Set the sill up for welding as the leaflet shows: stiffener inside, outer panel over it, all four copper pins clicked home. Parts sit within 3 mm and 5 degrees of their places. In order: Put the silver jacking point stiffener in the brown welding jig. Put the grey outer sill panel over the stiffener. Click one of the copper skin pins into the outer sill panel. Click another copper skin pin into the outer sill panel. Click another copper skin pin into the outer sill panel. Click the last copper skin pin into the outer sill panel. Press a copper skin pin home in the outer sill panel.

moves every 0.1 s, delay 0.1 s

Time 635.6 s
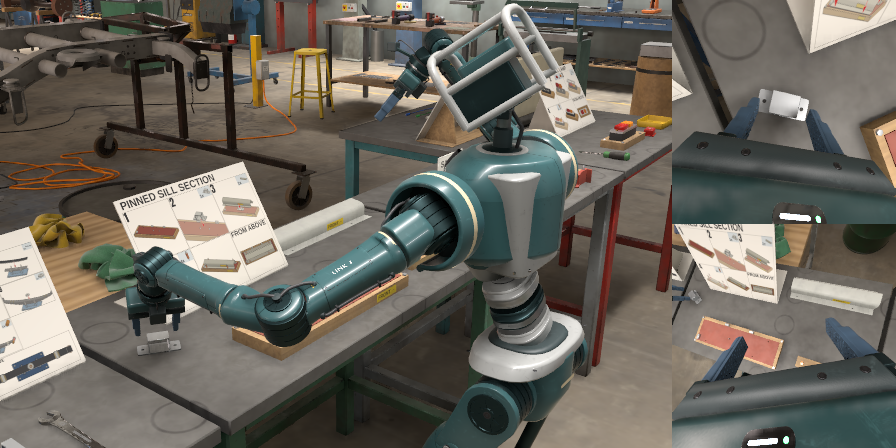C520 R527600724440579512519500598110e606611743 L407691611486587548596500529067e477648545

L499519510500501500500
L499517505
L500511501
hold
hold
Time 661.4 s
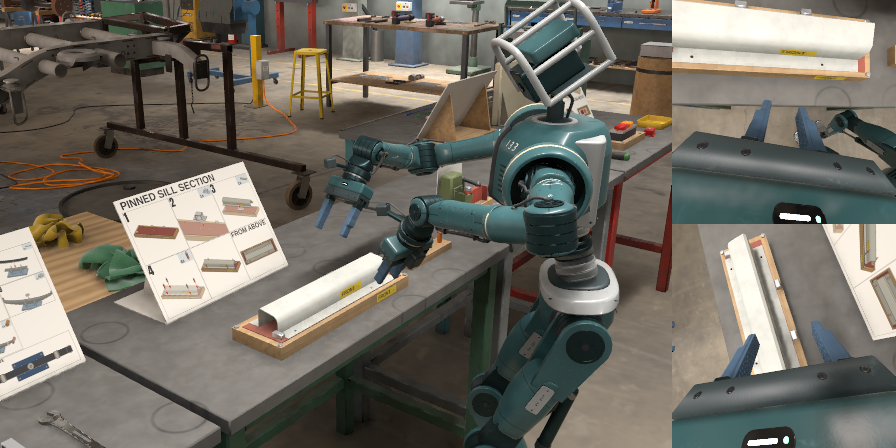C520 R496660682457581460431499572074e560637765 L528671637467585541578500562036e587626552

R503482531500504500500 L507502537499508499500e467563527
R504476540499505500500 L509502548498508499500e457559537
R504472547499506500500 L512502555498508499500
R504471549500506501500 L513501556498507499500
R504471549500506501500 L514502556499505499500
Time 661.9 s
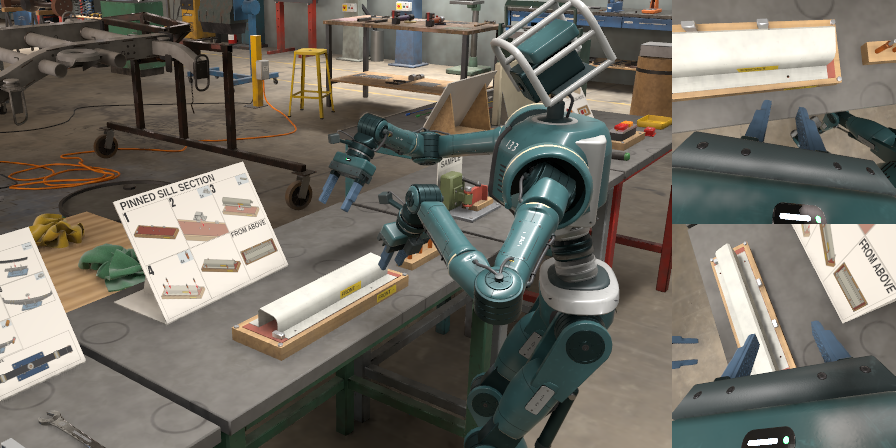C520 R498648702453580463437499578074e566633779 L532672660474586543586500551036e566654573

R505471548499506500500 L514502555499504499500
R505471548499506500500 L514502555499504499500
R504471548500506500500 L513501555499504500500
R504471548500507500500 L513501555500504500500
R504471549500507501500 L514501555500504500500
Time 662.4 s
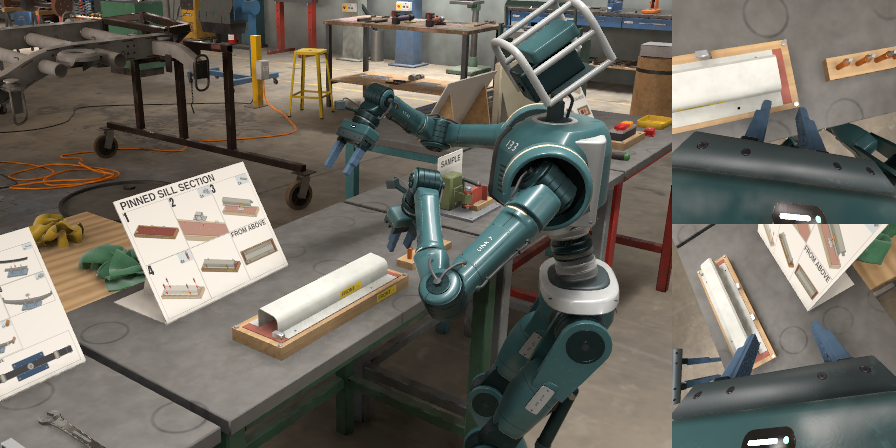C520 R500633727449580468446500584074e575626793 L539672689478588543590500544036e549663604

R505471548500506501500 L514501555500504499500
R505472547499506500500 L513501555500504500500
R503475541499505500500 L512504551499503500500
R503481533500504500500 L511508546499503500500
R502488520500503500500 L508514533
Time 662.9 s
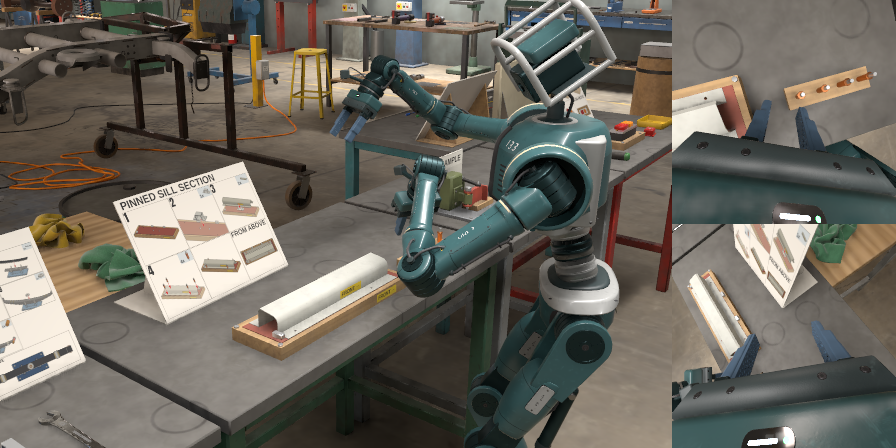C520 R502619751445579472455500589074e583620800 L546674717482588543592501538036e545663631

L504521519
L502520507501501499500
hold
hold
L500500500
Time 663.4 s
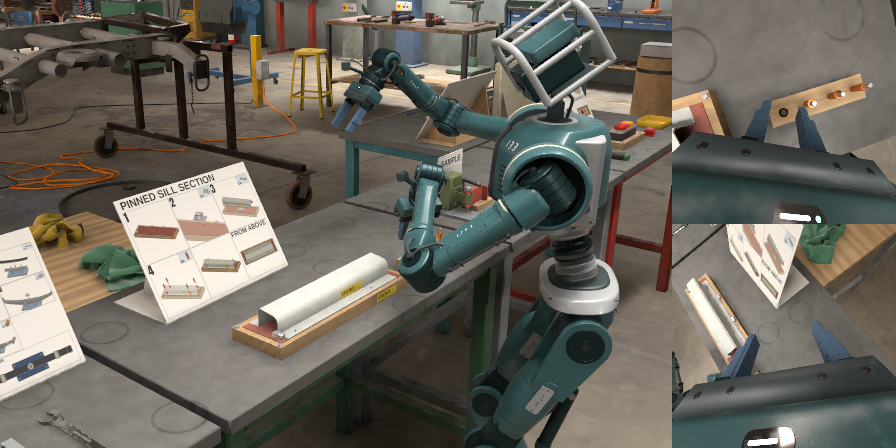C520 R502617754445579473457500590074e583620801 L548681725483588544593500536036e547665633

R500500500
hold
hold
R499500500
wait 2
L500502500
L501510502
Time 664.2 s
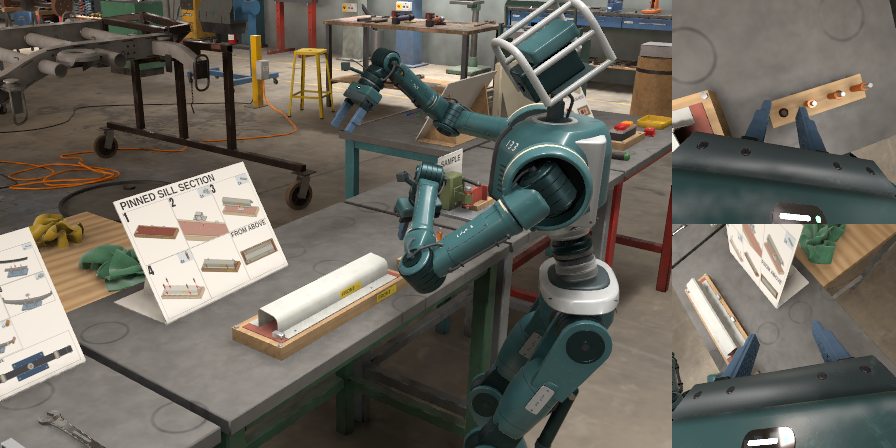C520 R502617754444579473457500590074e583620800 L548681725483588544593500536036e547665633

L502519503
L502523502
L501521501
L500513500
hold
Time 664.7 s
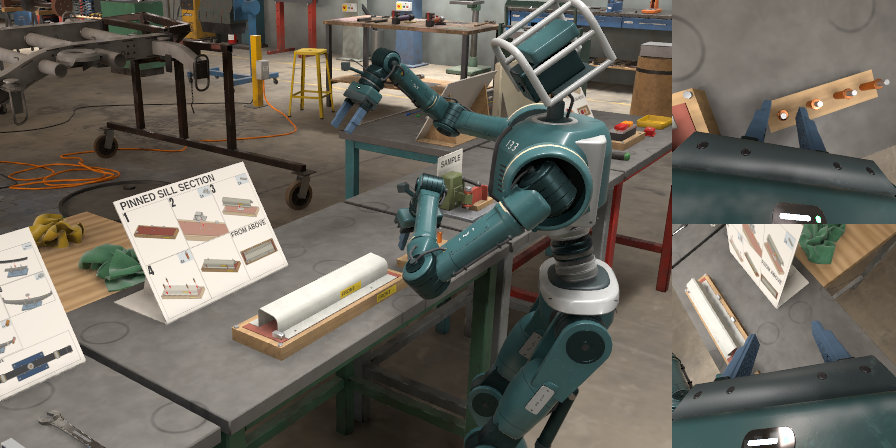C520 R502617754444579473457500590074e583620800 L549690726483588544593500536036e549669631

hold
L500500500501500501464
hold
L500500500500500500500
hold
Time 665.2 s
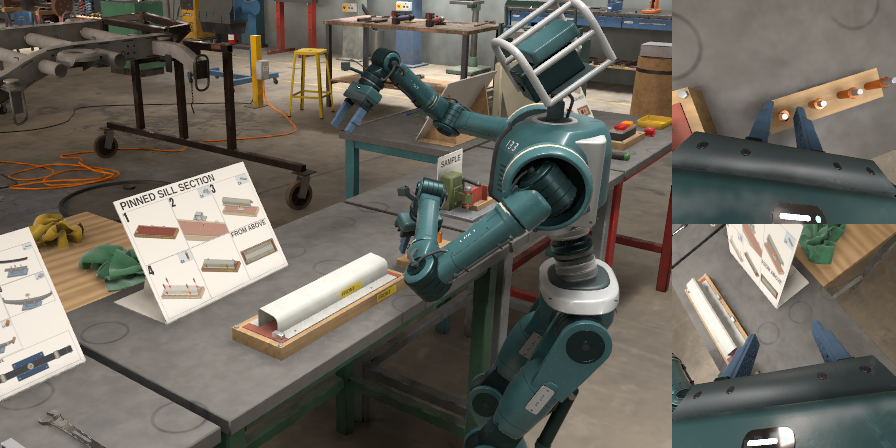C520 R502617754444579473457500590074e583620800 L549691725483588545593500536021e550669631

R500501501
hold
R500500500 L500498500
L500487500e499498505
L500474501
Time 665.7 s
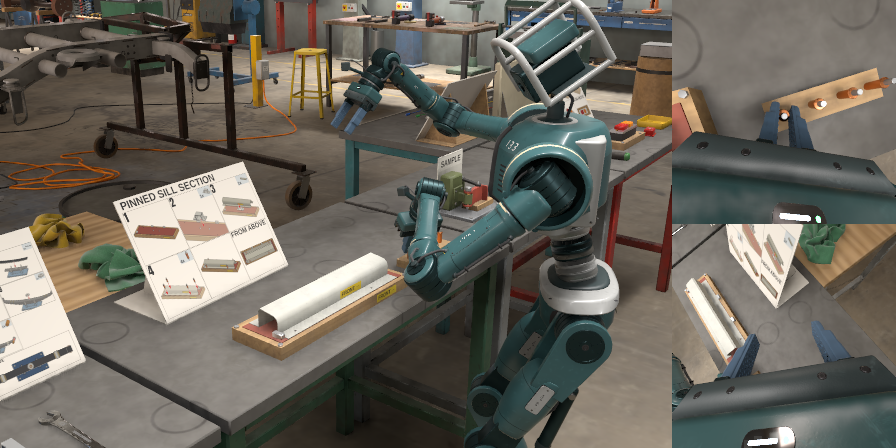C520 R502617754444579473457500590074e583620801 L549690725483588544593500536015e549669631

L500464501
L498460499500499500500
L489462492500496500500e482474503
L477468484500491500500e482474492
L466481476500487500500e488484482
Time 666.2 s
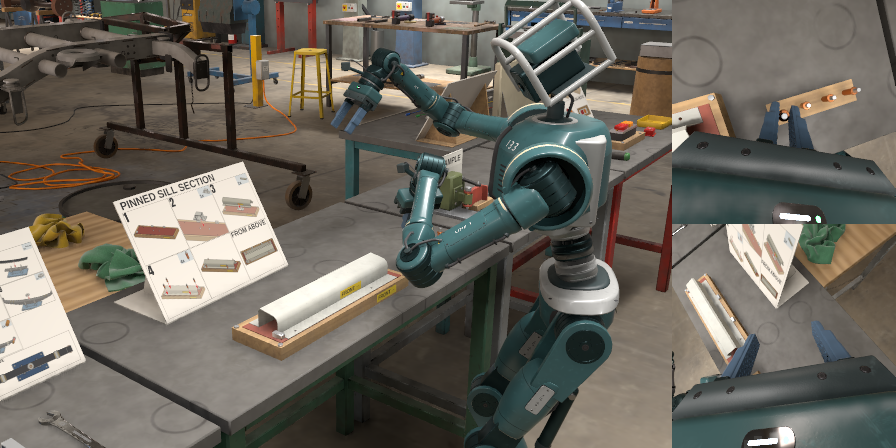C520 R502617754444579473457500590074e583620800 L546672723481588544592500540015e542658634

L459493472500484500500
L455499469500483500500
L453500468500482500500
L454500467500482500500
L456502468500483500500
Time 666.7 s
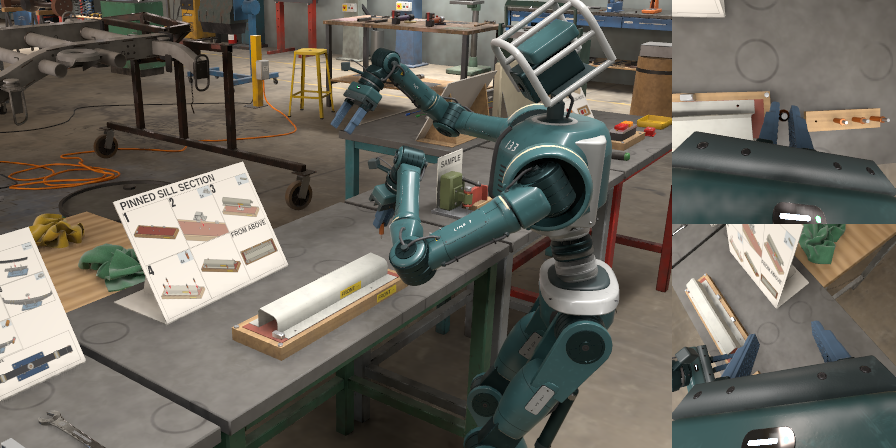C520 R502617754444579473457500590074e583620800 L524669708470588536576500565015e540656621

L465512474500486500500
L476524481500490500500
L488529489
L496525496500498501500
L500515499
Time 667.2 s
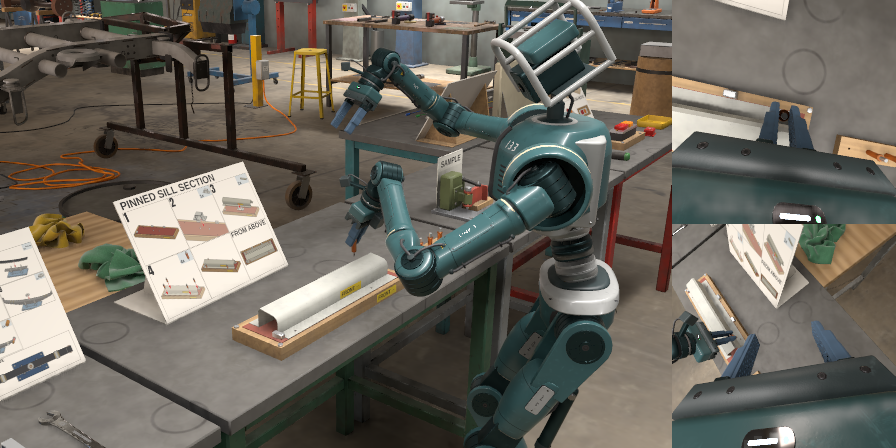C520 R502617754444579473457500590074e583620800 L510678698464588530563499578015e544659613

hold
hold
hold
L502505500499500499500
L504510500
L503512499499500499500
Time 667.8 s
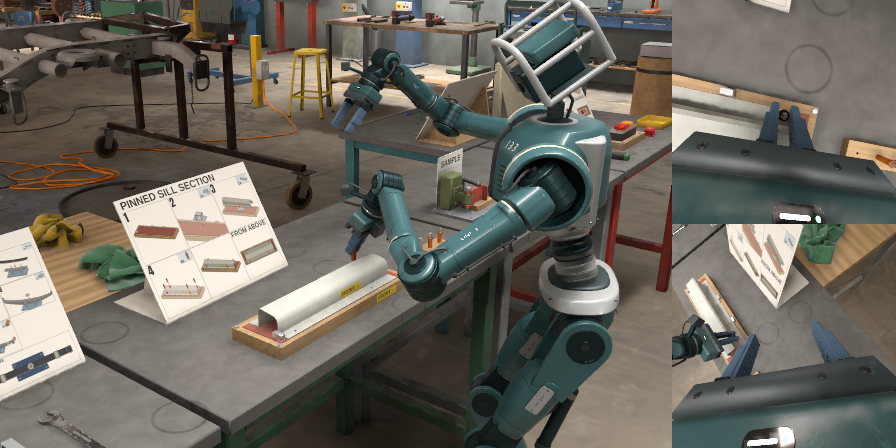C520 R502617754444579473457500590074e583620800 L511682698464589529562500578015e545661612

L501511499
L500511500
L500511500
L500512500
L500512500
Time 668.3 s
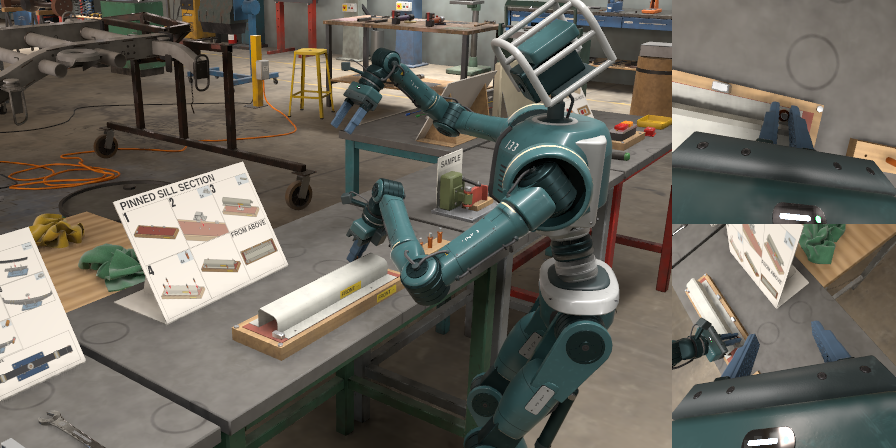C520 R502617754444579473457500590074e583620800 L511687697464589529562500578015e546662611

L500512500
L501510500
L501503500
L501499500
hold
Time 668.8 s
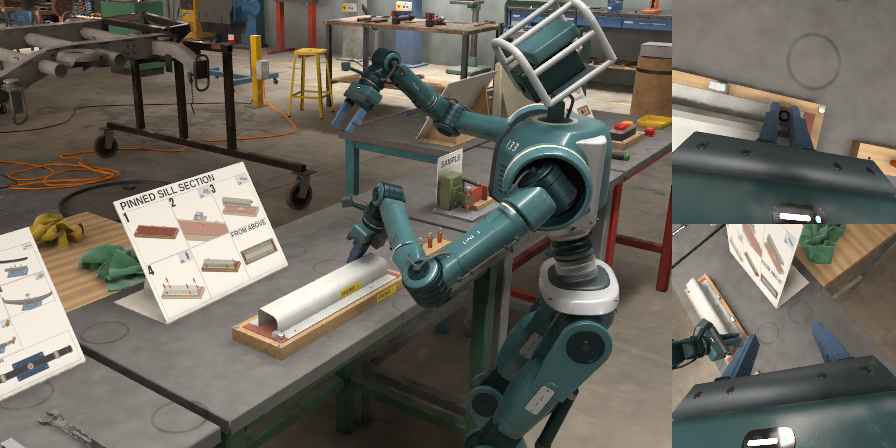C520 R502617754444579473457500590074e583620800 L511688697464588529562500578015e546663611

hold
hold
L501498500500500500521
hold
hold
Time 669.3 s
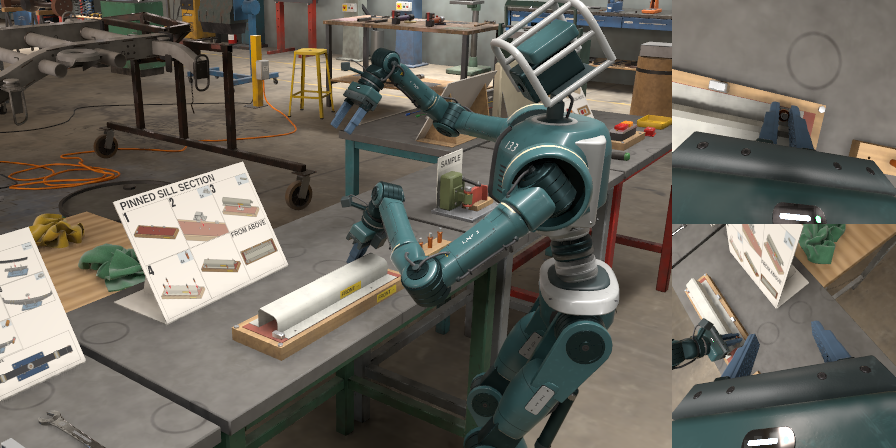C520 R502617754444579473457500590074e583620800 L511688697464589529562500578023e546662611

L500500500
hold
hold
L501493501500501500500
L503480503
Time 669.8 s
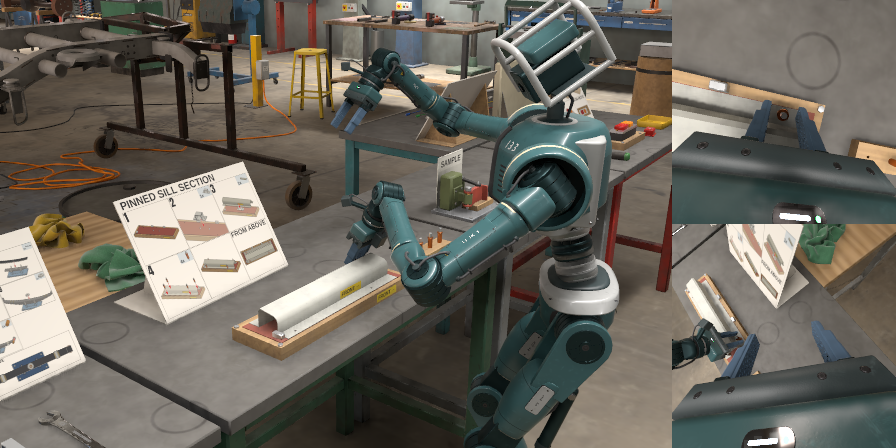C520 R502617754444579473457500590074e583620800 L512687698464589529563500578036e546662612

L511474510500504500500
L524477520501508501500
L535486529501512502500
L541495534502514502500e502506524
L543501536502514501500
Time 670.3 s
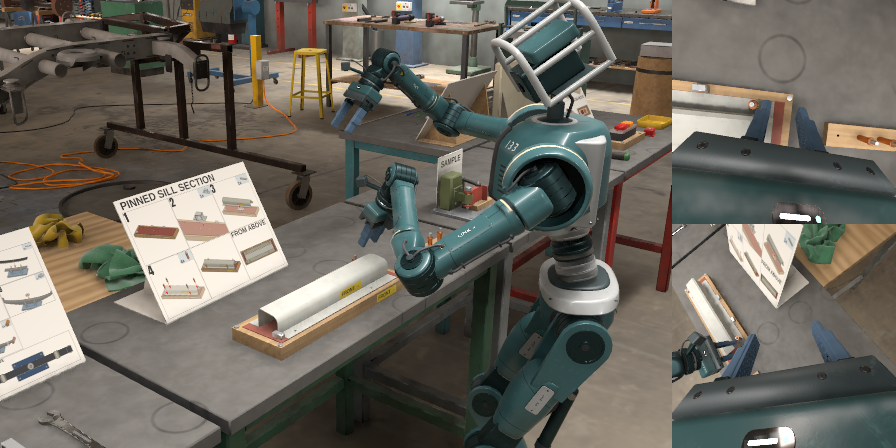C520 R502617754444579473457500590074e583620800 L525677709467587536574500567036e543661620

L544502535502514501500
L544502535502515502500
L543501535503515502500
L542504535503514501500
L539509532502513500500
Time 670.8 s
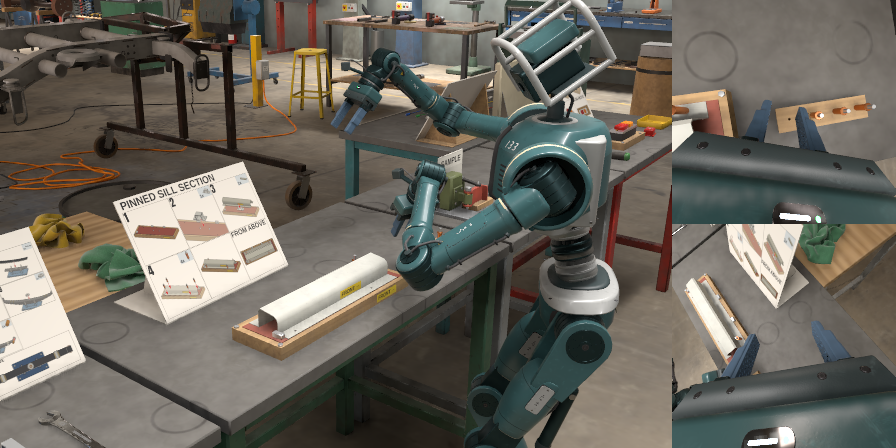C520 R502617754444579473457500590074e583620801 L548678727475585547589500546036e546663634

L532517525501511500500
L520525515501507500500
L509529507
L503528502501501500500
L501520500
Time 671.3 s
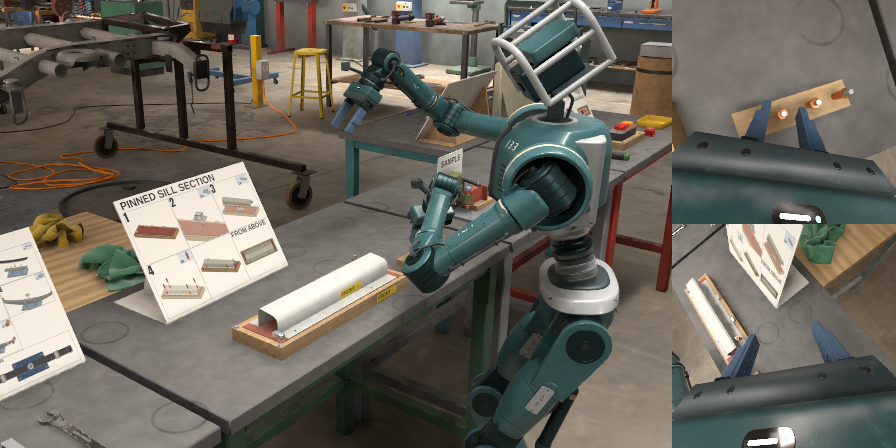C520 R502617754444579473457500590074e583620800 L557690735481584551593500536036e550668638

L500510499
hold
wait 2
L500499500500500500465
hold
hold
